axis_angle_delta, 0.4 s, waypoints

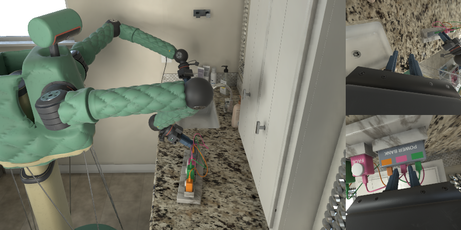R 650 -43 124, 79 -26 -56, 30 95 -2, 26. L 724 352 249, 14 -58 -80, -64 -68 37, 30. Base. Camera 372 -1354 1074, 12 86 -50, 99 -15 -2

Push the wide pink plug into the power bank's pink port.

right position: -3.6 1.3 4.7; rotation: 0.41 0.59 0.70 0.2
left position: -0.1 0.0 0.0
base: 0.0 0.0 0.0
